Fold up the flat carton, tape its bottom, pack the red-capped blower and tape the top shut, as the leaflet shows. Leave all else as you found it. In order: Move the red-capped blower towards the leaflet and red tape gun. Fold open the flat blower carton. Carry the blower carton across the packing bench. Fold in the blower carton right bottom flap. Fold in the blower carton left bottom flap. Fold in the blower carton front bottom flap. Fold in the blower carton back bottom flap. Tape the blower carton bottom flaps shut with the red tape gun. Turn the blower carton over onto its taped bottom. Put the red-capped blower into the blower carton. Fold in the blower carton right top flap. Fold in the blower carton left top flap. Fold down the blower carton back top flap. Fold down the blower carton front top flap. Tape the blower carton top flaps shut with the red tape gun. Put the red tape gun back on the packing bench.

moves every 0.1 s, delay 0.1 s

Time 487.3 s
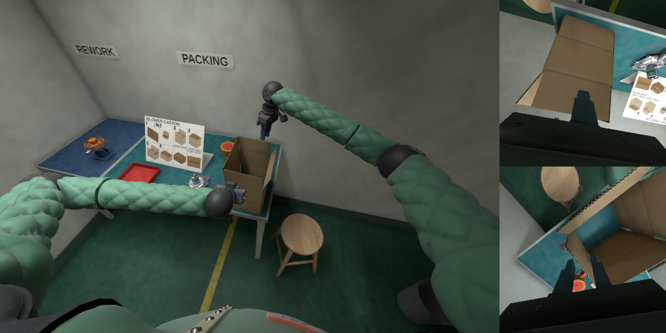C546 R519634426491600497443492418030e615596338 L487653363520564574403500526000e352606323 E505546

R494497521503481496500
R495497521503482496500
R495496520503483496500
R497497513502488497500
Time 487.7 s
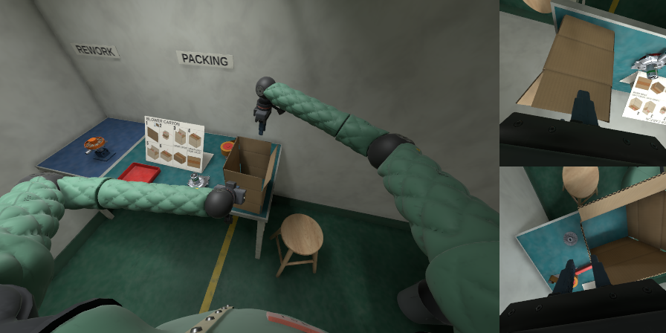C546 R516634436498600498467498406030e607590344 L487653363520564574403500526000e352606323 E505546

R499498505
R501498500501499500500
hold
hold
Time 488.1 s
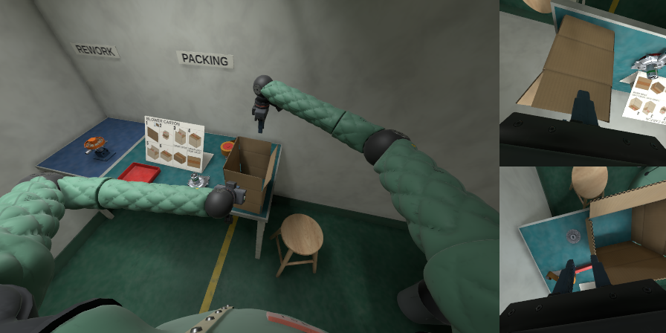C546 R516634438500600500474500403030e603587346 L488653363520564574403500526000e352606323 E505546

hold
L500500499
R500499499
Le501496503
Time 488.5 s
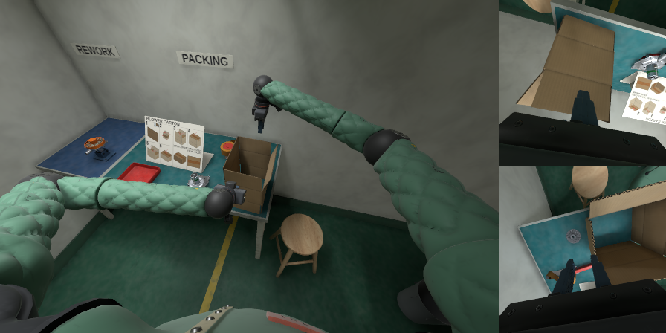C546 R516634438500600500474500403030e603587346 L487653363520564574403500526000e352606323 E505546

hold
hold
hold
R499512498500503500470 L503499506500502500500
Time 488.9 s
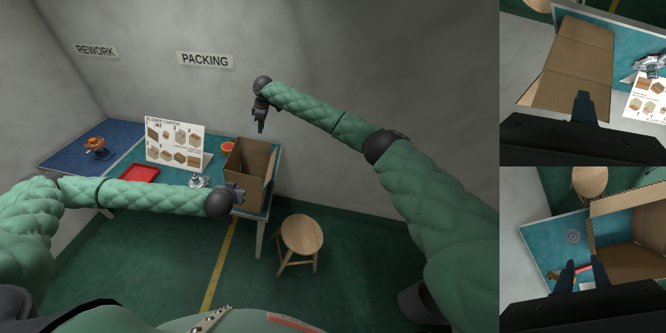C546 R516634438500600500474500403030e603587346 L487653363520564574403500526000e352605323 E505546

R498526497500506500500 L506499515500504500500
R497534494500505500500 L506499520500504500500
R498530491e493514498 L507498520500504500500
R497519485500501500500 L507498518
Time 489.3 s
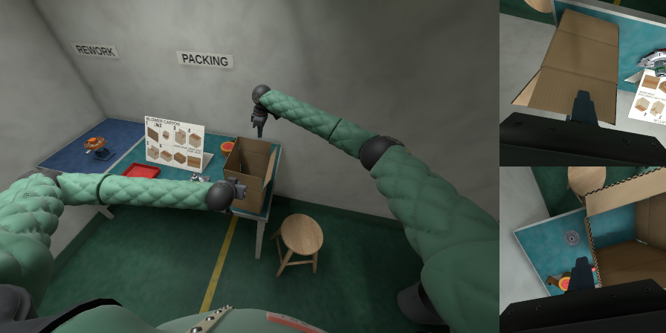C546 R514645437500600500469500405000e602592345 L489653369523564573405501530000e352604324 E505546

R496507480 L508498518e507494510
R494502474 L508501519e509496511
R492505471 L508504521e510498510
R492511471 L508505524e511500510
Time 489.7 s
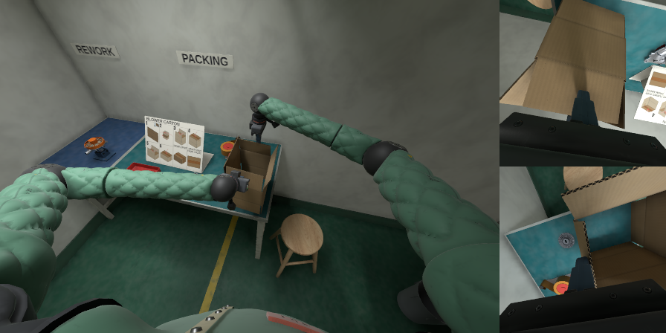C546 R512649429500600500468500405000e605595343 L492654377524564572405500532000e354601327 E505546

R493515473 L508503528e512499511
R497519477 L505507524e509501508
R499519480 L501510517
R501519484 L499513510
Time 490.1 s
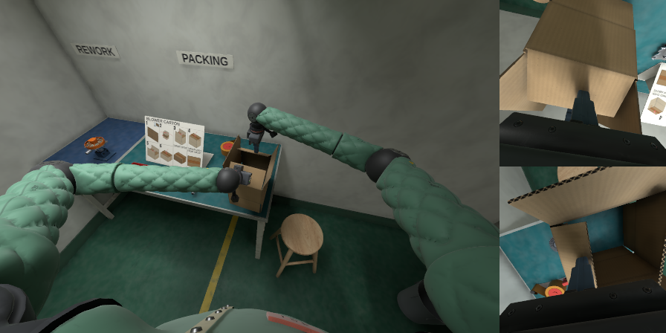C546 R510655420500600500468500405000e608600340 L494657387525565572405501532000e358601331 E505546

R502518488 L498514507
R502516491 L498514505
R502514494 L498514503500500501500
R502514496 L499515501
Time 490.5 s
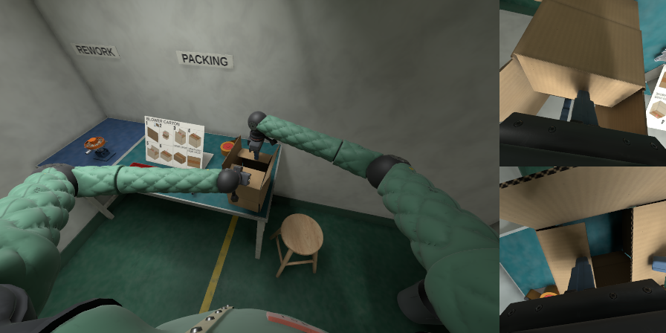C546 R510662416500600500468500405000e609605337 L493661390525564573405501532000e358603330 E505546

R501513497500500500533 L500515499e505505501
R500508496 L500511498
R499502493500500500540
R498500488500500500540
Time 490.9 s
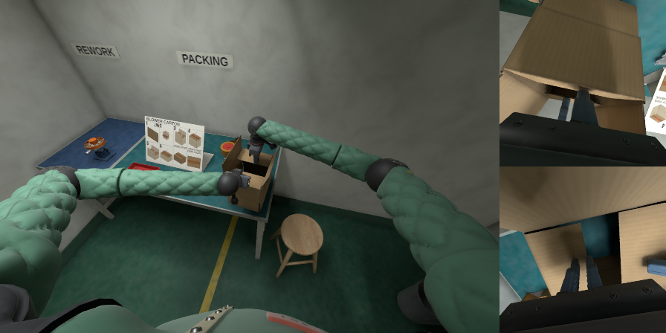C546 R510667415500600500468500405013e609607336 L493666391524564573405500532000e358605329 E505546

R497499484500500500540
R496500482500500500540
R495500481500500500537
R495500480
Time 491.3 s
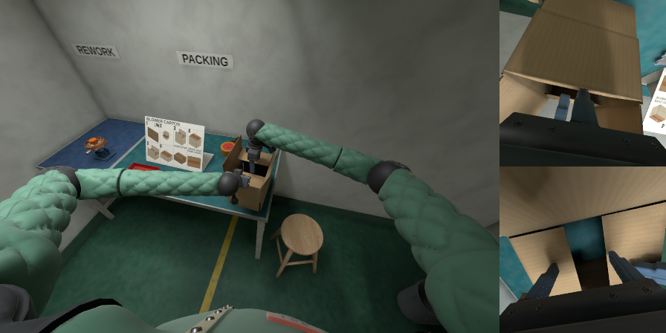C546 R508667409500600500468500405102e611609335 L493666391524564573405500532000e359605330 E505546

R495500481
R497500486
hold
hold
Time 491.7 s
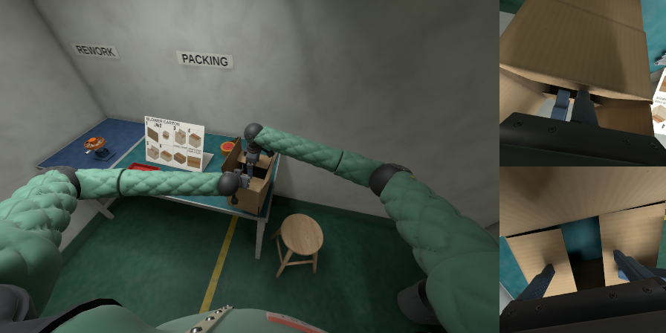C546 R506667403501600501468501405110e612610333 L493667391524564573405500532000e358605329 E505546

hold
R500499498499500501500 L495486480
L488474463501500500540e482492489
L478472462507500498540e473493479
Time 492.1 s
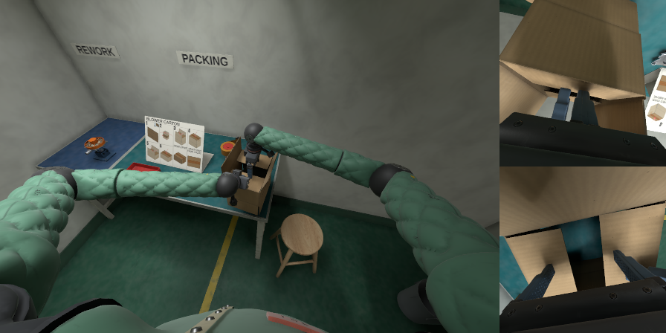C546 R506667403500600501468501405110e612610333 L492665388524564573405500532000e357605328 E505546

L472477472514501496540e468497469
L469484483518501495526e468501464
R500501499 L469487487519500494500e470502463
L470489489520500494500e472502463
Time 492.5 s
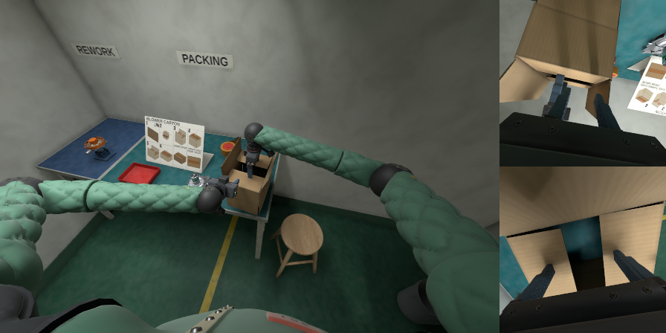C546 R506666403500600501468501405110e612610334 L480655377528548583405500532044e344603317 E505546

L471489490520501494500e475501463
L477490498518501495500e482500473
L484492509515501495500
L497494522509500497500
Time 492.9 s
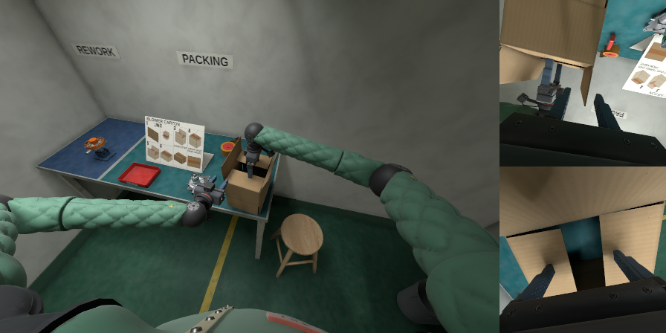C546 R506667403500600500468500405110e613610334 L469651375532523592406499533044e334603303 E505546

L507497530
L513498533501500500500e515503521
L512498531e514501521
L508498518
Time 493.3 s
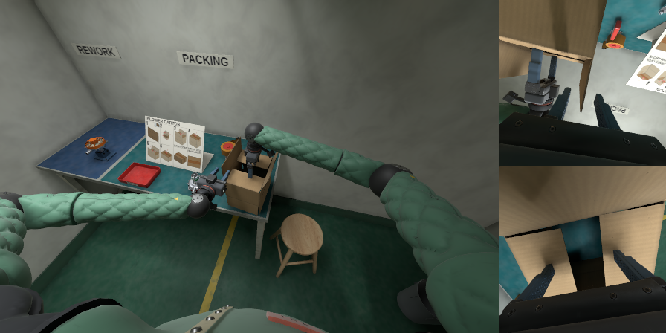C546 R506667403500600500468500405110e613610334 L471650388532517593406499533044e336605306 E505546

hold
hold
L500498498500500500460
L501499499500500500460
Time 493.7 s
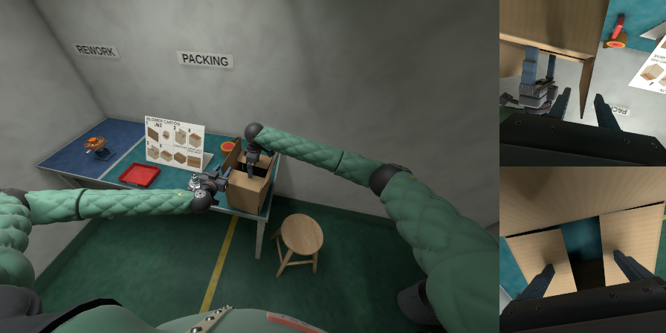C546 R506667403500600500468500405110e612610334 L472650391532517593406499533044e338604308 E505546

L501499499500500500460
L501499499500500500465
hold
hold
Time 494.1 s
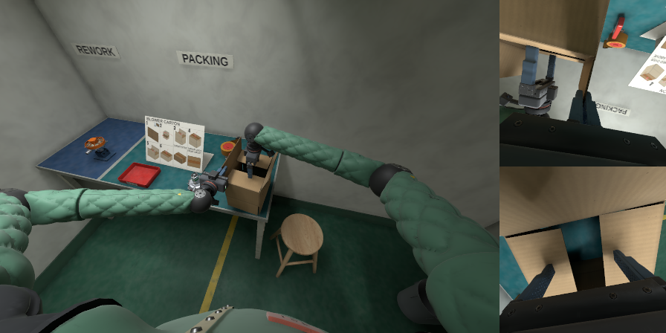C546 R506667403500600500468500405110e612610334 L472650391533517593406500533003e338604308 E505546

hold
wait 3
L505499497503500508500
L509499496505500516500
L512500495507500519500
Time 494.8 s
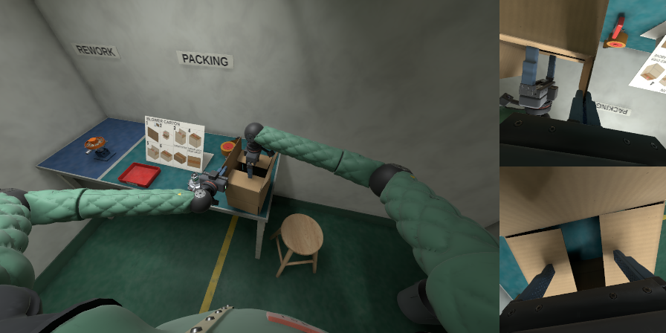C546 R506667403500600500468500405110e613610334 L473650391532517593406496533003e339605309 E505546

L512501495506500519500e516502518
L512502495507500519500e516501519
L512503496507500519500
L511504496507500520500
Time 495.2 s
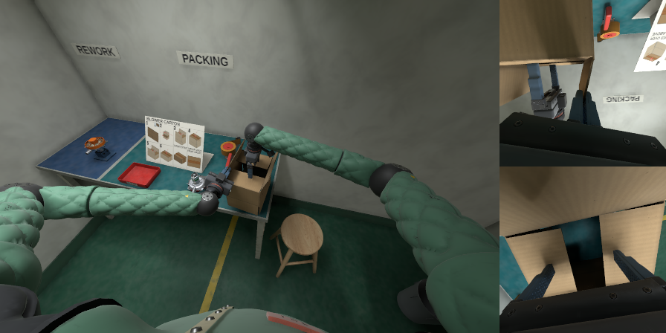C546 R506667403500600500468500405110e612610334 L477651389528516595411468532003e344605315 E505546

L511504496507500519500
L510505496507500520500e517503516
L510506496507500520500e517502517
L510507497507500519500e517503515
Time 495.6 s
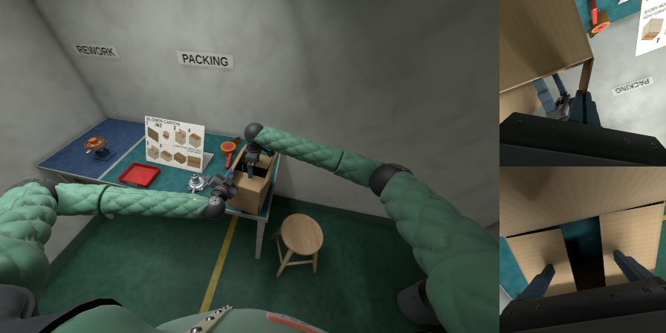C546 R506667403500600500468500405110e612610334 L481653388523514596423442527003e349607320 E505546

R500498499 L509508497507500520500e517504514
R500489499 L508508497507500519500e516504513
R500477499 L508509497506500519500e516504513
R500470499 L507509497506500519500e516503513
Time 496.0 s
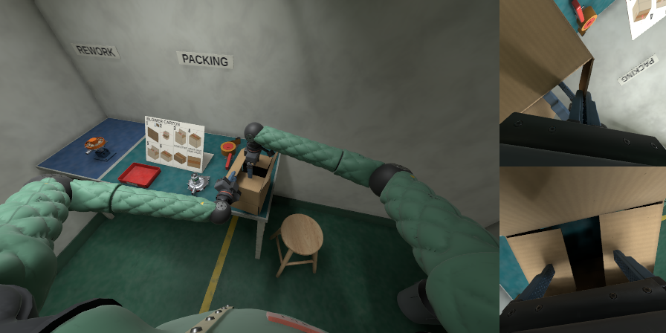C546 R506666403500600500468500405110e612610334 L484656387520510597442421520003e355608325 E505546

R501469499e498485508 L506509498507500519500e515502512
R501469499 L505510498507500520500e515502511
R501469500500501500470 L505510498506500519500e514502510
R503478500500508500500 L503507498504500512500e510502507
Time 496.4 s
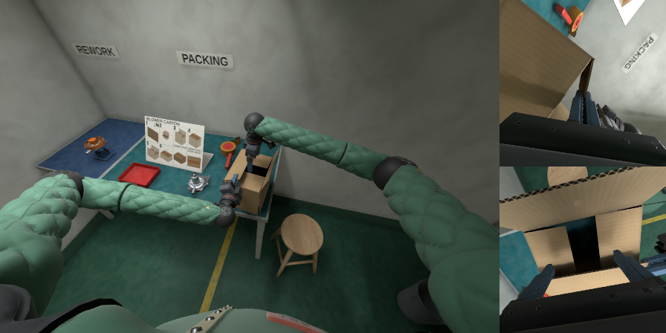C546 R506654403500600500468500405110e613604336 L486660386518506598465407512003e360609329 E505546

R505486502500515500500
R506490503500519500500
R506490504500520500500
R506490504500520500500
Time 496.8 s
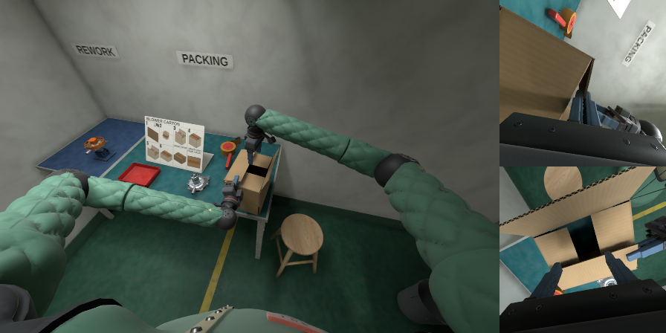C546 R507647404500600500452500412080e614602336 L486661386517504598475403508003e362609330 E505546

R505491504500520500500
R505491504500520500500
R506491503500520500500
R506491503500519500500
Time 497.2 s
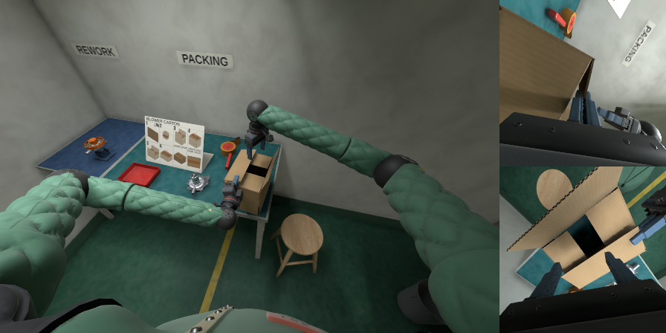C546 R509644406500600500429500430080e613603336 L486661386517504598475403508003e362609330 E505546

R506491503500519500500
R506491503500519500500
R506490503500520500500
R509492503500520500500e498500501
